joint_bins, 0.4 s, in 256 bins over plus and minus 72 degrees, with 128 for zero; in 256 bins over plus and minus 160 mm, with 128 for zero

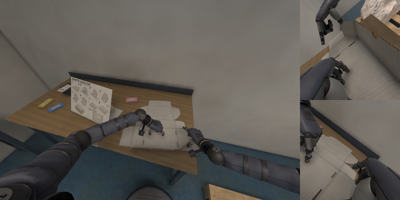R joints 41 63 -89 118 -22 -39 101, 463 -197 855, 32 21 -92, 91 19 36, 73, tips 15 -13 123, 15 106 124, 6 44 74, -10 40 66, -21 39 59. L joints 45 23 -68 82 73 -57 -45, 480 -3 817, 2 1 -100, -2 100 1, 50, tips 15 -4 125, 15 -94 125, 6 -44 74, -9 -40 66, -21 -39 59. Torso joints 764. Base. Head 6 43. Camera 127 6 1481, 72 7 -69, 10 -100 0

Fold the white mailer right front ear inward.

151 116 117 119 169 133 114 190 128 128 128 128 128 128 128 128 128 128 128 128 128 128 128 128 128 128 128 128 128 128 95 128 130 128 128 128 128 128 128 128 128 128 128 128 128 128 128 128 128 128 128 128
